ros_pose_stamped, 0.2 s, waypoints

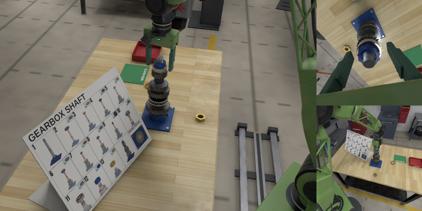R 680 52 1118, 0 0 -100, 96 28 0, 74. Base. Camera -21 924 1772, 50 -63 -60, -76 -65 4
pose: {position: {x: 0.6799, y: 0.0518, z: 1.1182}, orientation: {x: 0.602, y: 0.798, z: 0.001, w: 0.000}}
gripper: {position: 0.0744}
base: {forward: 0.0000, left: 0.0000, turn_left: 0.000}

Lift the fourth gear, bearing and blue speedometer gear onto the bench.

pose: {position: {x: 0.6797, y: 0.0517, z: 1.0944}, orientation: {x: 0.605, y: 0.796, z: 0.001, w: 0.000}}
